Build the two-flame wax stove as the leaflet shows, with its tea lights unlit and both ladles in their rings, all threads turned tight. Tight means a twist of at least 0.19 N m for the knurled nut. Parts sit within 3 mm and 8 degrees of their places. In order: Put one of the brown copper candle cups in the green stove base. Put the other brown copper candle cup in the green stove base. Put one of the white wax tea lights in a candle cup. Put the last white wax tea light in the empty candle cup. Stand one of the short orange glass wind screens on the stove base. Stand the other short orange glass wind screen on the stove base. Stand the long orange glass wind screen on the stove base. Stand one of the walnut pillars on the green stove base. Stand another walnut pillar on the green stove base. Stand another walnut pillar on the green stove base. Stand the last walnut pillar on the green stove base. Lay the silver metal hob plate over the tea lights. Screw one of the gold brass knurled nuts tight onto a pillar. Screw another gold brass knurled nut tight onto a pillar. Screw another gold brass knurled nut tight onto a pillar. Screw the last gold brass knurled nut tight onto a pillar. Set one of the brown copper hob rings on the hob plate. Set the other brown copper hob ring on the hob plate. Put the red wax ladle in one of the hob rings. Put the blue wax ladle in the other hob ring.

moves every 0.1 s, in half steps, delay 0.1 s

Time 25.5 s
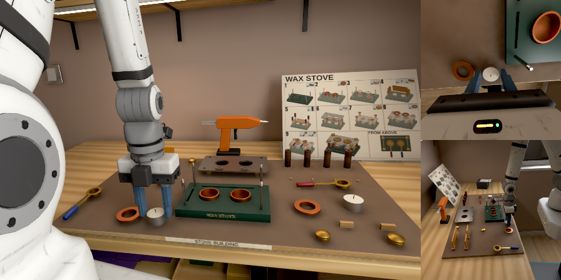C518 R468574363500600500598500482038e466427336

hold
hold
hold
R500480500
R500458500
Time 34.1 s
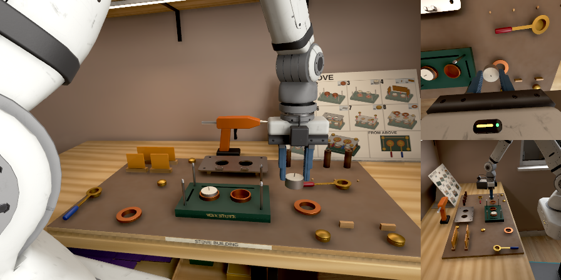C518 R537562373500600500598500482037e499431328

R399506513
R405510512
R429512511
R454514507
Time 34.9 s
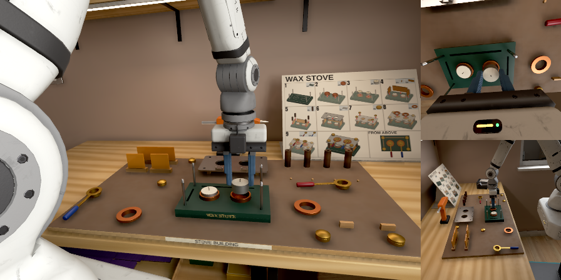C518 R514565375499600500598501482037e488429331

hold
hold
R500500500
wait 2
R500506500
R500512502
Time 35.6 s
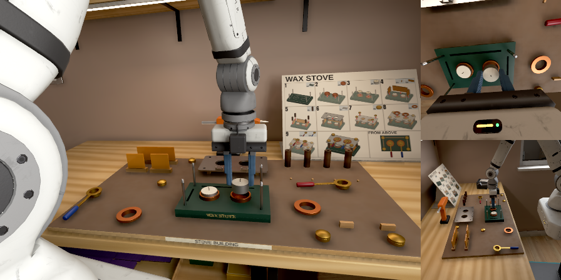C518 R514565376499600500598501482037e489429332

R500512502
R500510500
R500512498
R500516498
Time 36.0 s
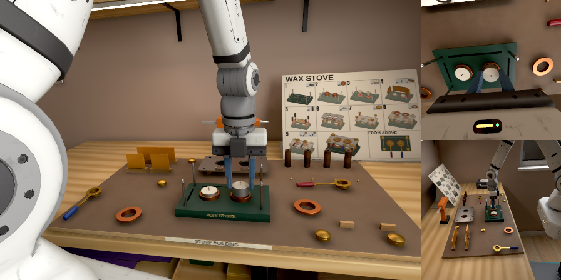C518 R514568376499600500598501482037e489430333

R500516500
R500514500
R500508500
hold
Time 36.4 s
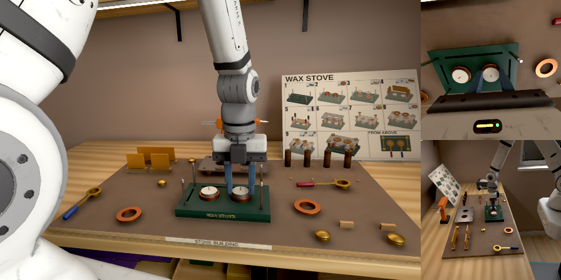C518 R514571376499600500598501482037e491432336

R500500500
hold
R500500500500500500510
hold
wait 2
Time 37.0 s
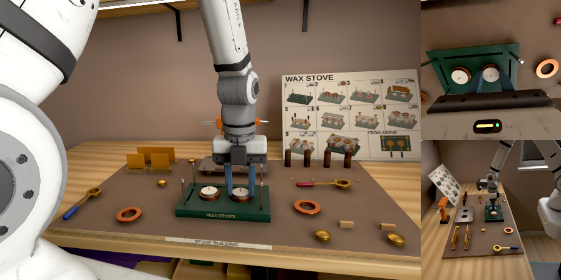C518 R514572376499600500598501482040e491432336

R500496500
R498480500
R494460502500504500500
R475442516498514500500
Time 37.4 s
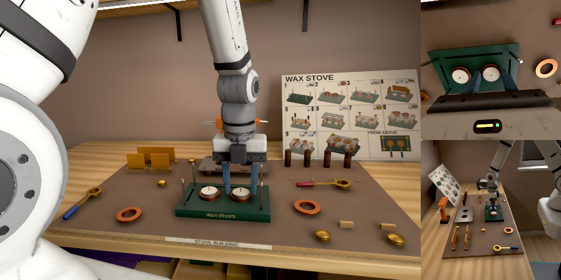C518 R514569376499600500598501481047e489430333

R456434533500528500473
R437446548500540500500
R424462557500546500500
R418476562500550500500
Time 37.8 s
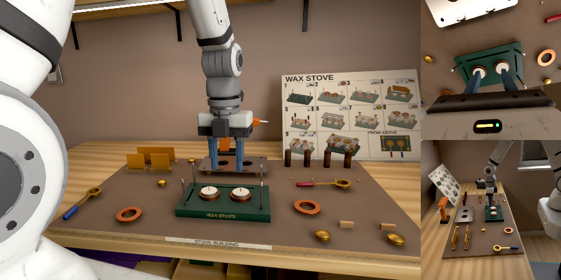C518 R505557382500600500593500463047e481426330

R418484562500552502500
R418490562500552502500
R416494564500552500500
R416498564500552500500
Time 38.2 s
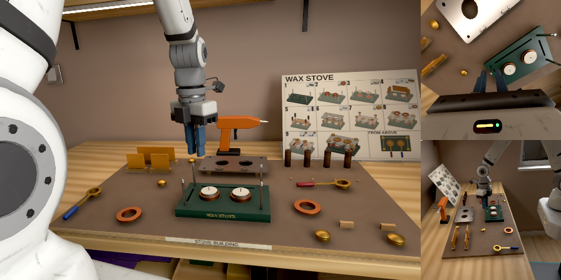C518 R485553397500600499569500427020e470427336

R416500564502554502500
R418502562502554502500
R418502562502552500500
R416504562500552500500
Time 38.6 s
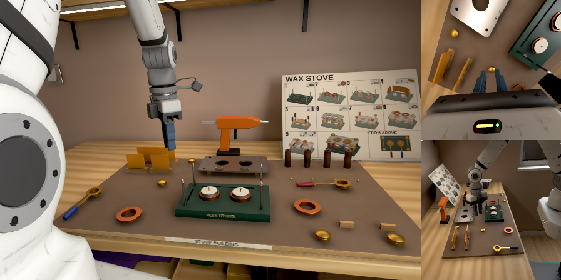C518 R466553411500600500535500406020e462432344

R416506562500552502500
R420512561502552502500
R424516557502548500500
R443520544500536500500
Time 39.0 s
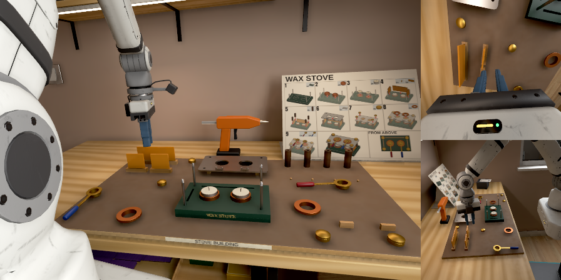C518 R448555424500600500497500400020e453440353

R464522526500524502500
R485516511
hold
R500498500502500500500
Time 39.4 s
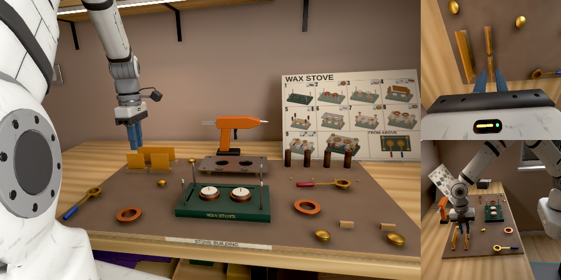C518 R441559429499600499482499402020e451444356

hold
hold
hold
R500514500
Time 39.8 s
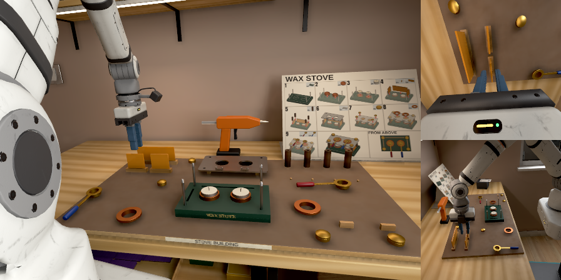C518 R441559429499600500482500402020e451444356

R500526500
R500532500
R500532500
R500530500
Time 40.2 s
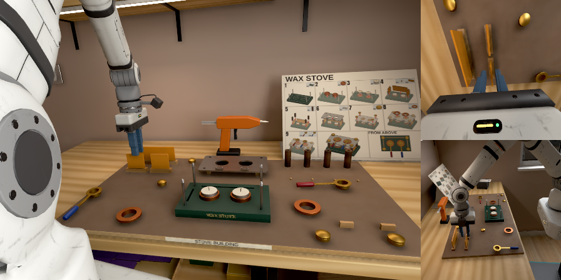C518 R441565430499600500482500402020e451446358

R500526500500500500480
R500516500
R500506498
hold
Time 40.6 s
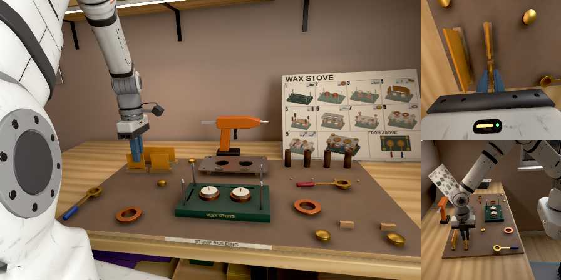C518 R441569429499600500482500402004e450449360

R500500500
hold
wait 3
R500480500
R500458500
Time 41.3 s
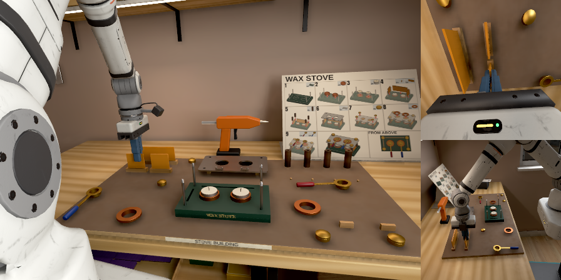C518 R441569429499600500482500402003e450448360

R500430500
R500410498
R502398498
R504396498500498500500
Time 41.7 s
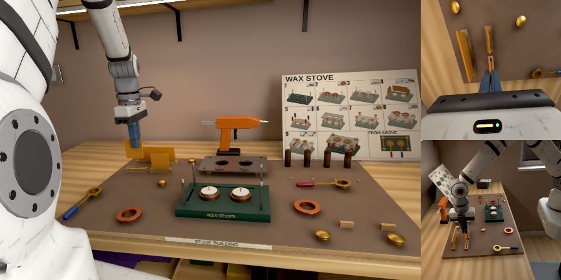C518 R441553429499600500482500402003e451440352

R506396496498494500500
R511402487498488500500
R530426468500470500500
R549456447500450500500
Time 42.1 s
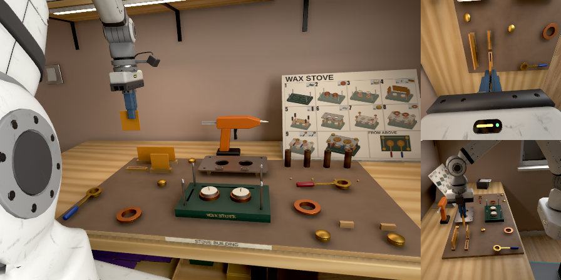C518 R443531427499600500490500401003e454431342

R564482434500436498500
R569496427500428498500
R571500423498426500500
R571498423498426500500
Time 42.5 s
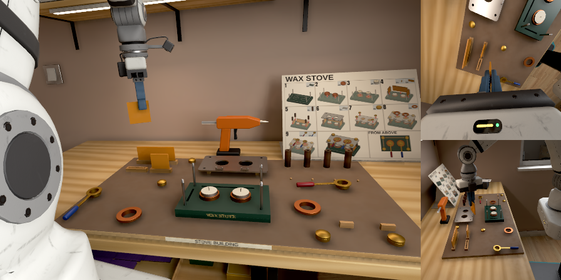C518 R455528415500600501532501405003e458425333

R571500425500426498500
R571500425500426498500
R571500425500426498500
R569504427500428500500
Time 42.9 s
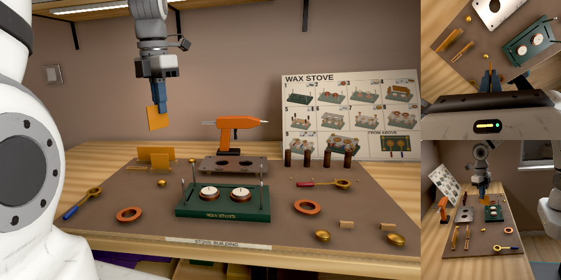C518 R471528398499600501577501436003e464419320

R558528438498440500500
R541556455498456498500
R522582476500474498500
R509596491500488500500
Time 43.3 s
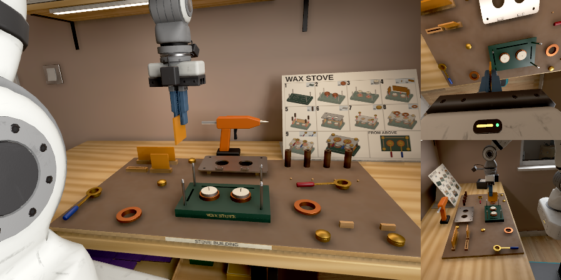C518 R484534385499600500597501476003e467417314

R504600498500496500500
R504596500
R502576498
R500550498
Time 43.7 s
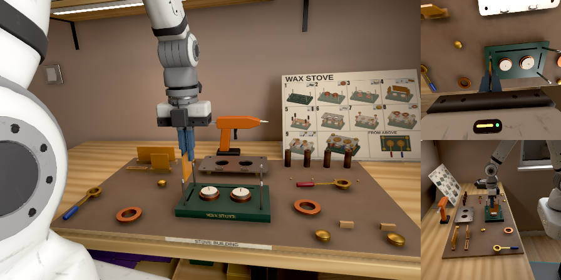C518 R485557384499600500598501481003e472425331

R498524498500498500500
R500508500
R500500500
hold
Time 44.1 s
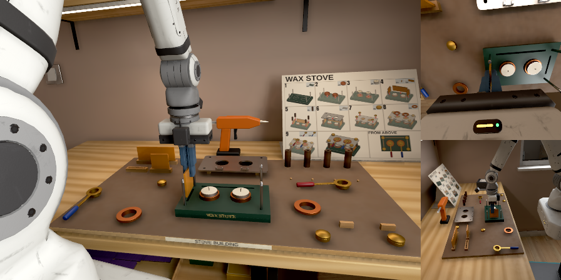C518 R485562384499600500598501482003e473426333

hold
R500500500
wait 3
R500506500
R500512500
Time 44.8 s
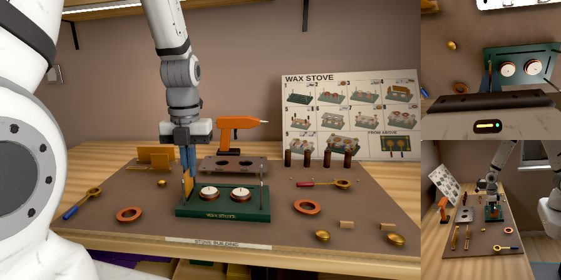C518 R485563384499600500598501482003e473426334

R500510500
R500506500
R500504500
R500506500
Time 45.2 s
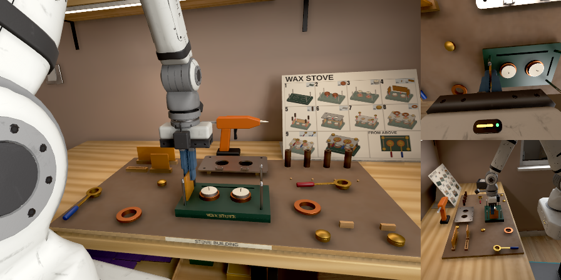C518 R485565383499600500598501482003e473427335

R500508500
R500510500
R500510500
R500508500
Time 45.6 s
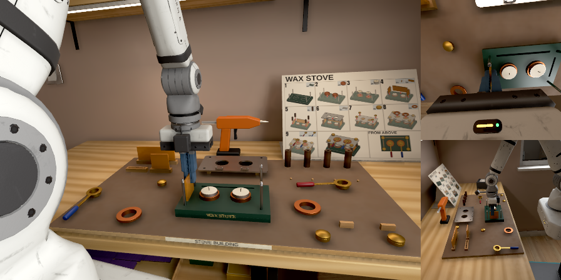C518 R485567383499600500598501482003e474428337

R500504500
hold
hold
R500504500500502500511
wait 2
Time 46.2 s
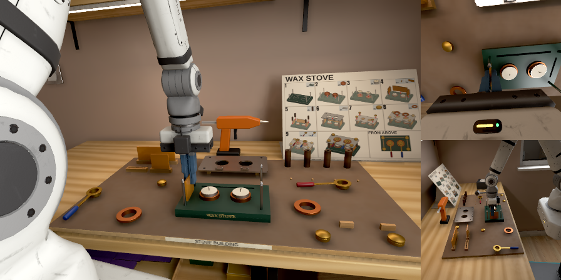C518 R485567383499600500598501482003e474429337

hold
R500500500
hold
R500488500
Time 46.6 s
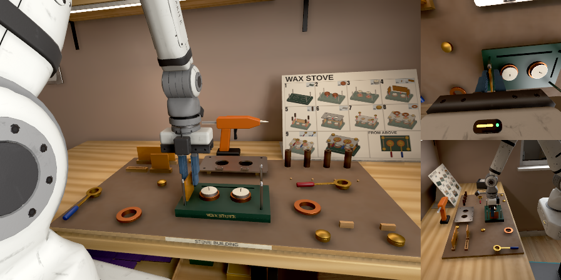C518 R485568384499600500598501481014e474429338

R500468500
R500444502500500500506
R498422502500504500500
R487426521500524500500
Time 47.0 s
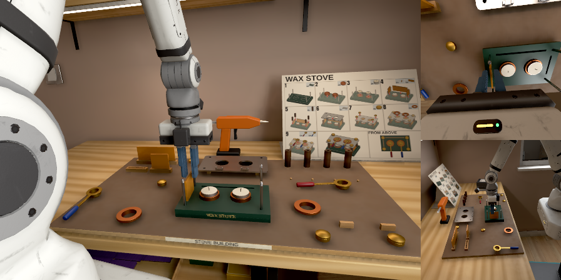C518 R485559384499600500598501481014e472424329

R471452550500552500500
R461478571498572500500
R455494579498582500500
R453500579500584500500
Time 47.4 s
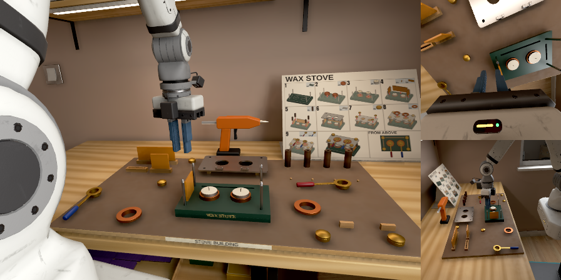C518 R479549395500600499582500443020e468425333

R453500579502586500500
R455500579502586500500
R455500579500586500500
R457508575500582500500
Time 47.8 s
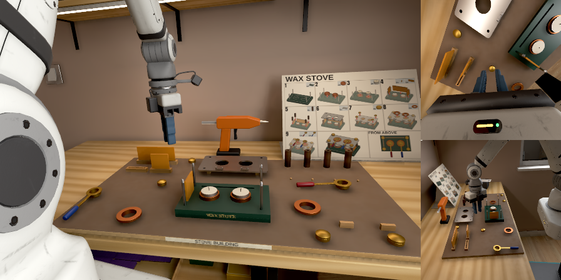C518 R470550410500600500539500408020e464430341

R461520571502576500500
R469534552502556502500
R486542525502528502500
R496536506
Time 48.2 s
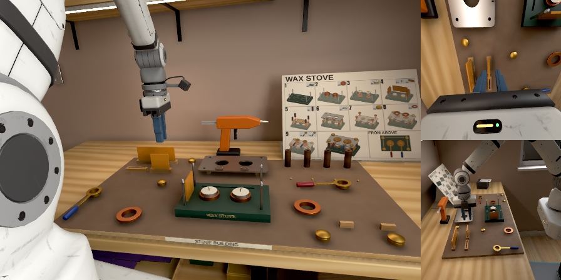C518 R461554425500600499486499401020e461438351

R500518500500502500500
hold
hold
hold
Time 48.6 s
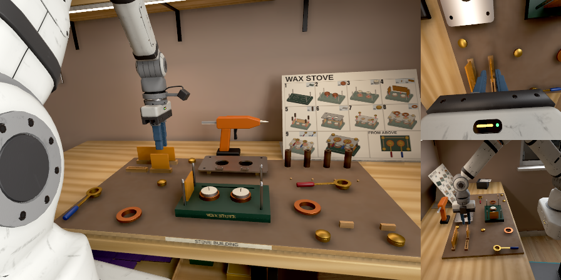C518 R461559426499600499481499402020e461441354

hold
R500514498
R498528498
R498534498
R500534500
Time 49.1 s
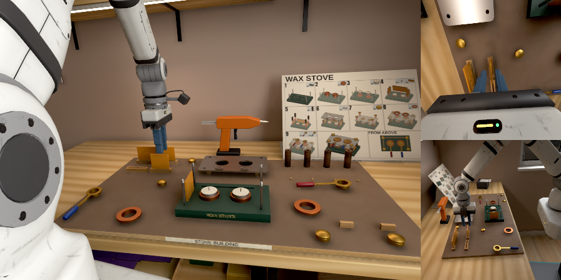C518 R461564426499600499481499402020e461443356

R500530500502500500500
R500526498502500500480
R500518498
hold
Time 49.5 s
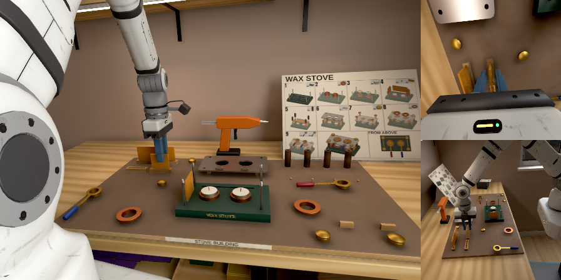C518 R461569426500600500481500402012e461446359

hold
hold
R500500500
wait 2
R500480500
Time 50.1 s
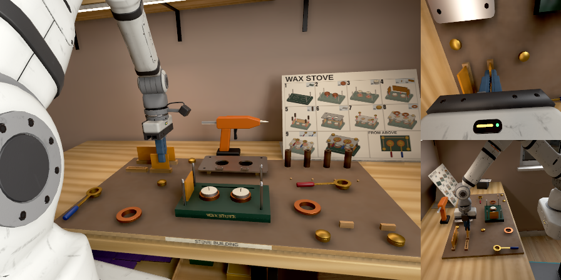C518 R461569426500600500481500402003e461446359

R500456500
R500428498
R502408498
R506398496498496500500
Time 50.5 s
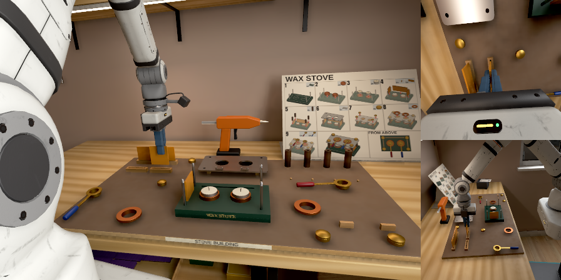C518 R461561426500600500481500402004e461442355

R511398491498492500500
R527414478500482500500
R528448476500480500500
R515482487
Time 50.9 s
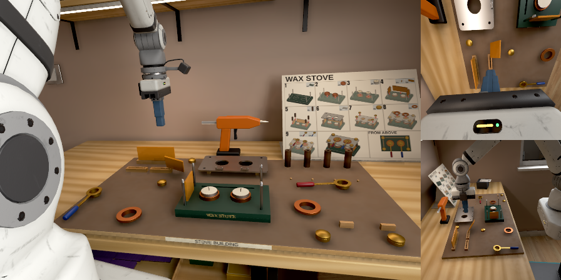C518 R465538423499600501491500400000e462431342

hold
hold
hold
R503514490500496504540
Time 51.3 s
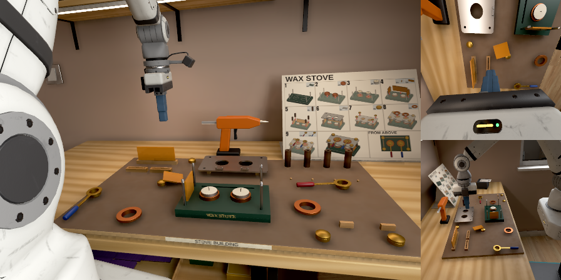C518 R465538422499600500493500400000e463431342

R505526486498492506540
R505520490498494504540
R504512494500498504540
R507532482499492510540
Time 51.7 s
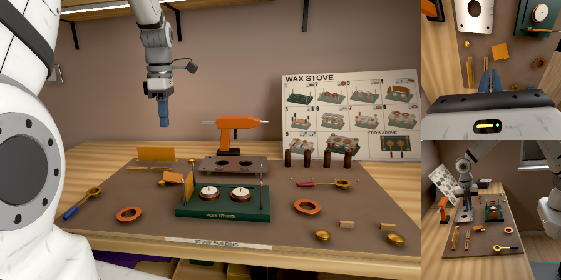C518 R466541420496600499497499400015e464431343

R514562467497484516540
R515580461497480518540
R514580465499482516536
R508574473501488512500
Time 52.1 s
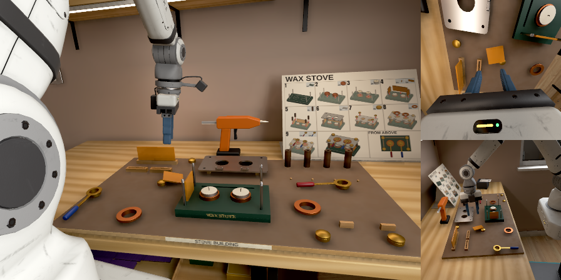C518 R469553414486599497507498400046e468434346

R505568486501492508500
R503556492
R502540498
R500520498
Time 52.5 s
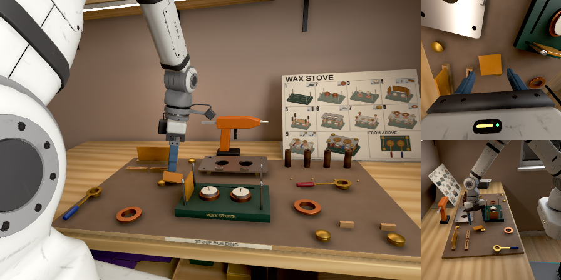C518 R470568410480598496514499401073e472440352

R500506500
hold
R498500500
hold
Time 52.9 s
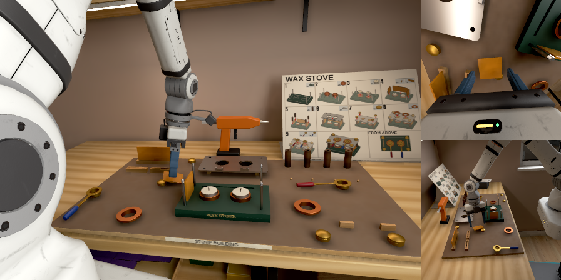C518 R470570410480598496514499401073e472441354

R500500500
hold
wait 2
R500514500502500502500
R502526500502500504500
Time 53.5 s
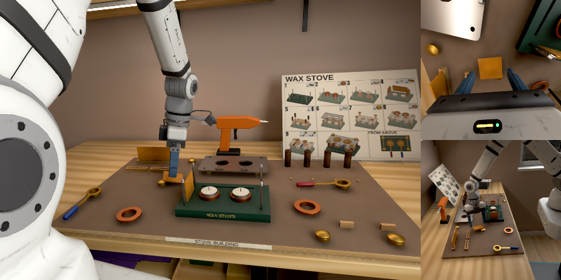C518 R470572410480598497514499401073e472442354

R502530498502500504500
R502524500
R500514498
R500504500
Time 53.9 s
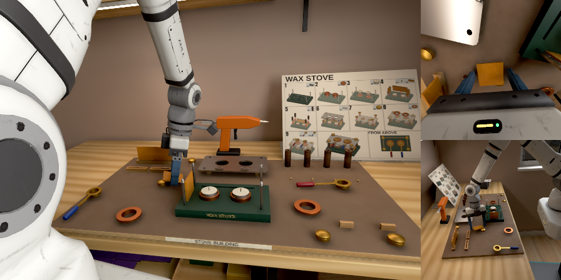C518 R470577410478598497514500401073e473445356

hold
R500498500500500500460
R500498500500500500460
R500500500500500500460
R500500500500500500460
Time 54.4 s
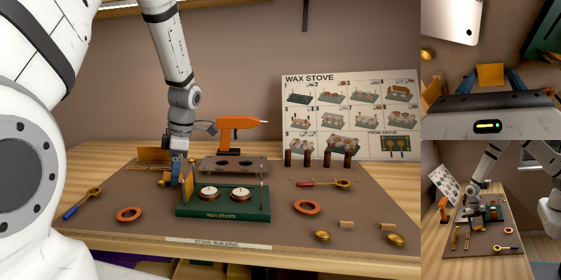C518 R470577410478598497514500401066e473445357

R500500500500500500460
R500500500500500500490
R500500500500500500490
R500500500500500500490
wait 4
R500486500
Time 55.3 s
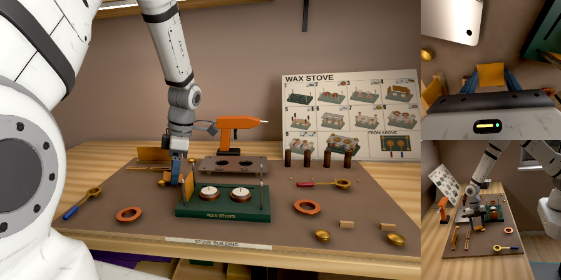C518 R470577410478598497514500401058e473445357

R498472498500504500500
R488466497496516496500
R474468496491532493500
R462480497489548489500
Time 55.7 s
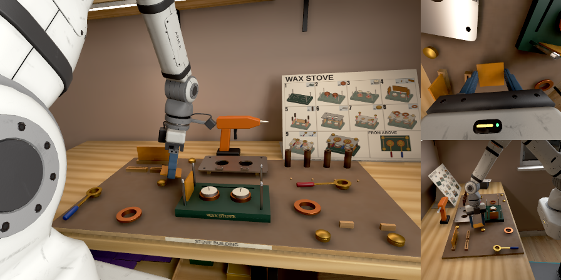C518 R468571410481598497501497400058e470441353

R456494497489558485500
R452500495489562485500
R450502495491562485500
R452502495493562484500
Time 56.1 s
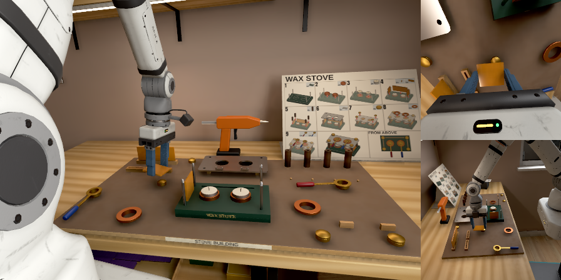C518 R457570409491599496457492410058e462439352

R452502495495564484500
R452504495497564484500
R456510495497560486500
R468522496499546490500
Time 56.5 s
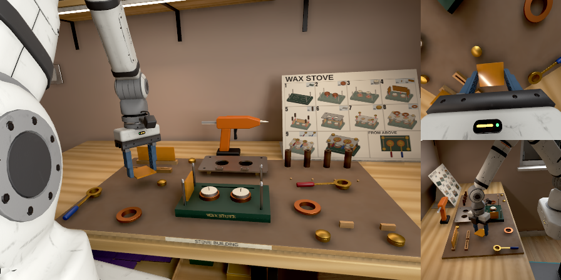C518 R447571408500600495420497440058e453440353

R480534497500528494500
R490530499500512496500
R498520500500504498500
R500510500
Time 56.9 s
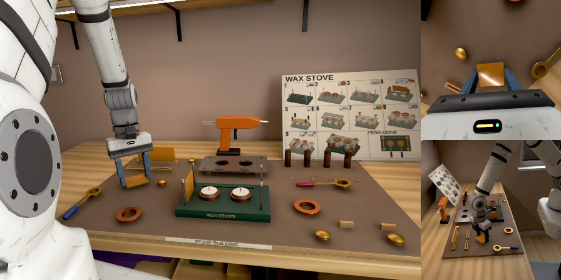C518 R444577407503600494413500450058e450443356

hold
hold
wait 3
R500500500500500500514
hold
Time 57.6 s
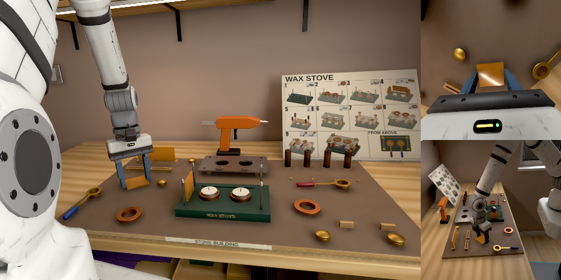C518 R444578407503600494413500451058e450444356

hold
hold
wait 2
R500498500
R500482500500498500500
